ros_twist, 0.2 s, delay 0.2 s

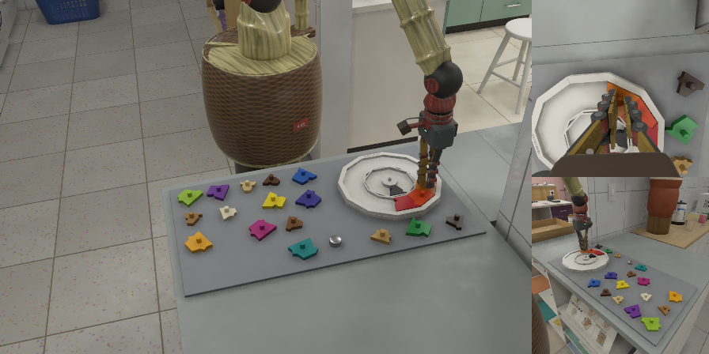R 667 43 53, 0 0 -100, 91 -41 0, 9. Base. Camera 1355 -893 922, -67 44 -60, 58 81 -6

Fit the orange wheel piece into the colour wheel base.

twist: {linear: {x: 0.000, y: 0.000, z: 0.000}, angular: {x: 0.00, y: 0.00, z: 0.00}}
gripper: {position: 0.023}
cmd_vel: {linear: {x: 0.000, y: 0.000}, angular: {z: 0.00}}
